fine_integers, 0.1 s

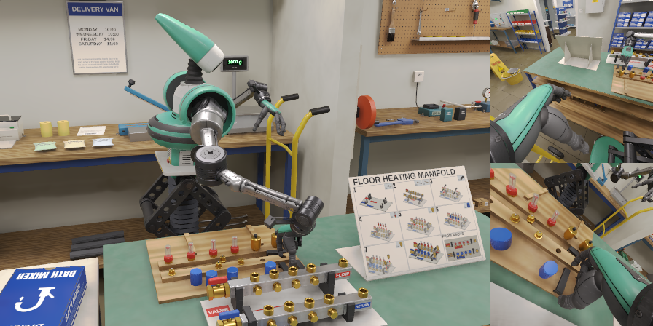R 152 -651 55, 0 0 -100, 0 100 0, 45, tips 15 5 124, 15 88 126, 6 44 74, -10 40 66, -22 39 59. L 336 21 263, -39 -38 -84, -66 75 -3, 96, tips 15 12 123, 21 -106 124, 4 -106 125, -13 -107 122, -28 -104 102. Base. Camera -313 -1709 724, 29 90 -31, 95 -30 1
15200,-65088,5508,-36,-31413,25,4546,1479,521,12435,1464,8781,12559,607,4352,7384,-980,3995,6571,-2176,3868,5949,33612,2138,26325,9097,-24410,3071,9600,1509,1199,12309,2106,-10568,12422,400,-10622,12529,-1251,-10689,12155,-2811,-10441,10220,0,0,0

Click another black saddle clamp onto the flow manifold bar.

15196,-65241,3773,-46,-31420,45,4513,1485,513,12437,1468,8767,12559,608,4401,7307,-984,3987,6573,-2156,3865,5947,33614,2156,26326,9096,-24409,3070,9600,1509,1199,12309,2107,-10567,12423,400,-10621,12529,-1251,-10689,12155,-2811,-10441,10220,0,-4,0
